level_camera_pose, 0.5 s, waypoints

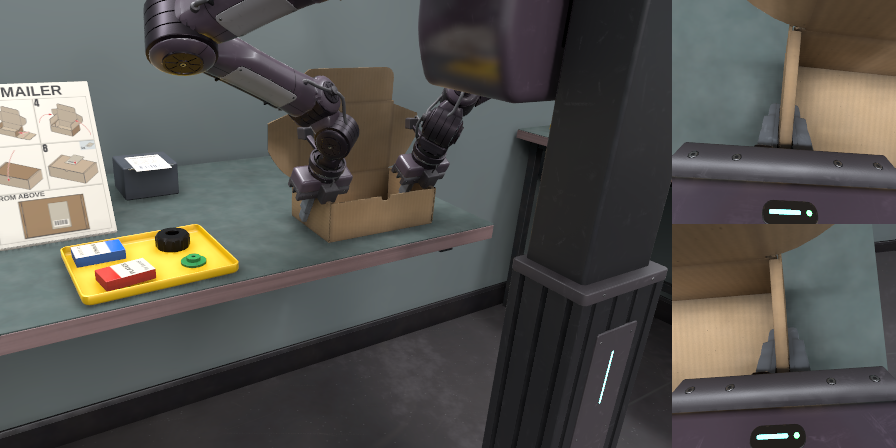R 173 419 1218, -24 87 42, 86 -1 51, 9. L -38 420 1092, -24 88 41, 86 0 51, 10. Base. Camera 447, 2 37 93, 100 -4 0
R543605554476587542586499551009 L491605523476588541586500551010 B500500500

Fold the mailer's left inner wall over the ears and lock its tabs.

R543605555476587542586499551024 L491605523476588541586500551026
